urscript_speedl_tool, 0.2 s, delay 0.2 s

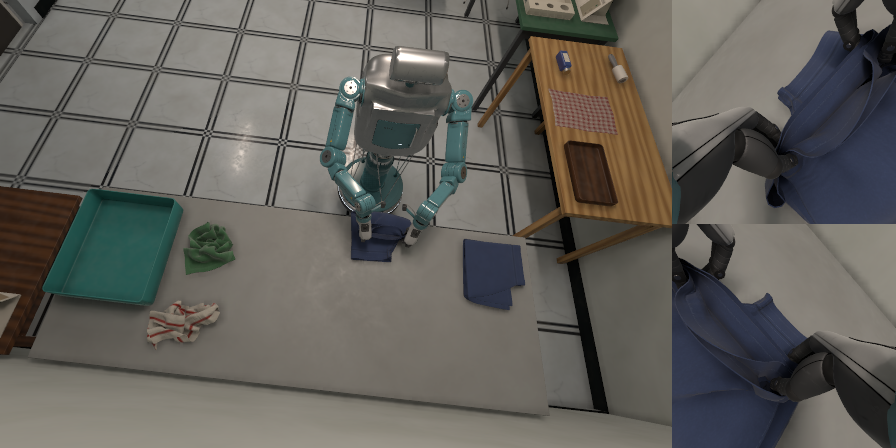R 212 1352 526, 4 95 31, 6 30 -95, 0, tips 18 41 124, 21 57 126, 5 56 125. L 405 1356 508, 2 95 31, 24 -30 92, 1, tips 18 -41 123, 21 -57 125, 4 -56 124. Base. Camera 2195, 6 92 38, 100 -6 0

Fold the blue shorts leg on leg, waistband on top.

speedl(in_tool([0.000, 0.000, 0.000, 0.00, 0.00, 0.00]), a=5) # right
rq_move(229) # right
set_thumb([0.001, -0.035, 0.005]) # right
set_index([0.003, 0.017, 0.006]) # right
set_middle([0.004, 0.008, 0.004]) # right
speedl(in_tool([0.003, -0.001, 0.002, 0.00, 0.00, 0.00]), a=5) # left
rq_move(221) # left
set_thumb([-0.006, 0.043, 0.010]) # left
set_index([-0.001, -0.026, 0.005]) # left
set_middle([0.000, -0.010, 0.005]) # left
set_base([0.000, 0.000, 0.00])
